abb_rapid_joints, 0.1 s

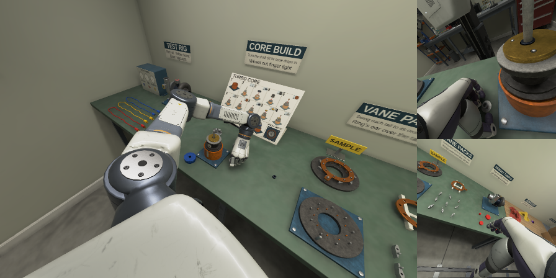R joints -43 72 88 114 90 -98 7, 342 -523 1175, 0 0 -100, 100 0 0, 96, tips 15 -12 123, 21 106 124, 4 106 125, -13 107 122, -28 104 102. L joints 78 58 -100 80 116 -95 -114, 429 373 856, -14 15 -98, 72 69 0, 22, tips 16 -21 106, 17 -73 108, 7 -44 75, -10 -40 66, -21 -39 60. Torso joints 705. Base. Head 57 43. Camera 95 69 1421, 40 61 -69, 84 -54 0
T_ROB_R: MoveAbsJ [-42.7,72.3,87.9,114.4,90.3,-98.4,6.7], vmax, fine, tool0;
T_ROB_R: g_MoveTo 96.0;
T_ROB_R: Set_thumb [14.9,-12.0,123.1];
T_ROB_R: Set_index [21.1,105.6,124.2];
T_ROB_R: Set_middle [3.9,106.3,125.3];
T_ROB_R: Set_ring [-12.6,106.7,121.6];
T_ROB_R: Set_little [-28.1,104.4,102.2];
T_ROB_L: MoveAbsJ [77.5,58.4,-99.6,80.3,116.0,-94.7,-113.7], vmax, fine, tool0;
T_ROB_L: g_MoveTo 22.2;
T_ROB_L: Set_thumb [16.4,-21.3,106.4];
T_ROB_L: Set_index [16.8,-72.9,107.7];
T_ROB_L: Set_middle [6.6,-44.1,74.5];
T_ROB_L: Set_ring [-9.8,-40.3,66.4];
T_ROB_L: Set_little [-21.3,-39.2,59.8];
Set_torso [704.7];
Set_base [0.0,0.0,0.0];
Set_head [57.0,43.3];

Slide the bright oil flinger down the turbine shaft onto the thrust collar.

T_ROB_L: MoveAbsJ [77.5,58.0,-99.8,79.9,115.8,-95.1,-113.9], vmax, fine, tool0;
T_ROB_L: g_MoveTo 15.6;
T_ROB_L: Set_thumb [17.4,-26.3,106.4];
T_ROB_L: Set_index [16.8,-67.9,107.7];
T_ROB_L: Set_middle [6.6,-44.1,74.6];
T_ROB_L: Set_ring [-10.7,-39.9,66.4];
T_ROB_L: Set_little [-21.1,-39.2,59.9];
Set_base [0.0,-0.1,0.0];
Set_head [56.9,43.3];
